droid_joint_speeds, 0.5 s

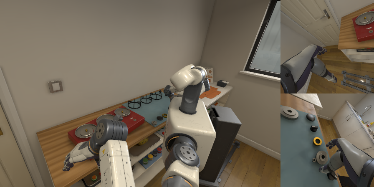R joints 73 127 -100 106 73 -96 149, 47 -674 51, 0 0 -100, -98 -21 0, 81, tips 15 -1 124, 24 95 125, 6 95 126, -10 40 66, -22 39 60. L joints 104 82 -68 136 87 -91 53, 399 301 291, 0 0 -100, -100 0 0, 96, tips 15 12 123, 21 -106 124, 4 -106 125, -13 -107 122, -28 -104 102. Torso joints 692. Base. Camera 163 598 754, 18 -89 -42, -97 -22 6

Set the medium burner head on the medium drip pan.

[0.02, -0.08, -0.17, -0.05, -0.03, 0.14, 0.07, 0.46, 0.001, 0.028, 0.000, 0.000, -0.033, -0.001, 0.000, -0.033, 0.000, 0.000, 0.000, 0.000, 0.000, 0.000, 0.000, 0.00, 0.00, 0.00, 0.00, 0.00, 0.00, 0.00, 0.00, 0.000, 0.000, 0.000, 0.000, 0.000, 0.000, 0.000, 0.000, 0.000, 0.000, 0.000, 0.000, 0.000, 0.000, 0.000, 0.000, 0.000, 0.000, 0.000]
